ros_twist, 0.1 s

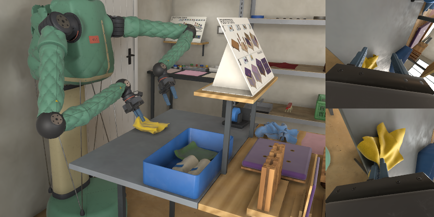R 469 -52 841, 59 -1 -81, 81 0 59, 4. L 548 145 918, 58 -35 -74, 70 -26 67, 69. Base. Camera 1310 -1423 1385, -44 85 -28, 88 47 2

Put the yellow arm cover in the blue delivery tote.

right_twist: {linear: {x: -0.094, y: -0.001, z: -0.056}, angular: {x: -0.01, y: -0.42, z: -0.03}}
right_gripper: {position: 0.000}
left_twist: {linear: {x: -0.046, y: 0.014, z: -0.026}, angular: {x: -0.06, y: 0.55, z: 0.47}}
left_gripper: {position: 0.069}
cmd_vel: {linear: {x: 0.000, y: 0.000}, angular: {z: 0.00}}
